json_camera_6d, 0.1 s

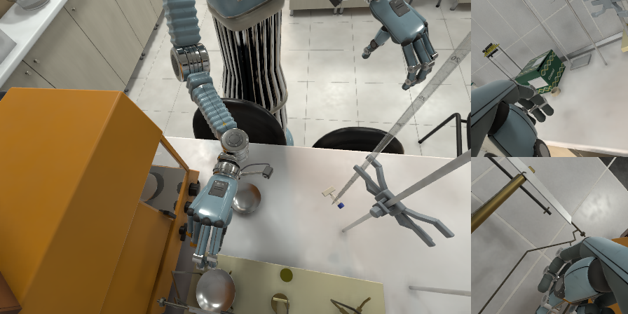R -46 201 490, -8 92 38, -29 34 -90, 23, tips 16 69 126, 25 109 127, 6 109 127, -9 63 72, -20 61 63. L 383 -226 588, 14 44 89, -53 -72 44, 108, tips 16 -23 126, 25 -155 127, 7 -155 127, -11 -156 122, -28 -156 103. Camera 1651, -14 -44 -89
{"right": {"position": [-0.046, 0.201, 0.490], "rotation": [0.955, 0.178, -0.237, -0.286, 0.341, -0.896], "gripper": 0.023, "thumb": [0.016, 0.069, 0.126], "index": [0.025, 0.109, 0.127], "middle": [0.006, 0.109, 0.127], "ring": [-0.009, 0.063, 0.072], "little": [-0.020, 0.061, 0.063]}, "left": {"position": [0.383, -0.226, 0.588], "rotation": [-0.835, 0.534, -0.129, -0.531, -0.723, 0.443], "gripper": 0.108, "thumb": [0.016, -0.023, 0.126], "index": [0.025, -0.155, 0.127], "middle": [0.007, -0.155, 0.127], "ring": [-0.011, -0.156, 0.122], "little": [-0.028, -0.156, 0.103]}}

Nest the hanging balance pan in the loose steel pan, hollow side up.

{"right": {"position": [-0.043, 0.209, 0.506], "rotation": [0.955, 0.178, -0.238, -0.287, 0.340, -0.896], "gripper": 0.024, "thumb": [0.016, 0.069, 0.126], "index": [0.025, 0.109, 0.127], "middle": [0.006, 0.109, 0.127], "ring": [-0.009, 0.063, 0.072], "little": [-0.020, 0.061, 0.063]}, "left": {"position": [0.386, -0.217, 0.605], "rotation": [-0.836, 0.533, -0.129, -0.529, -0.722, 0.446], "gripper": 0.108, "thumb": [0.016, -0.023, 0.126], "index": [0.025, -0.155, 0.127], "middle": [0.007, -0.155, 0.127], "ring": [-0.011, -0.156, 0.122], "little": [-0.028, -0.156, 0.103]}}
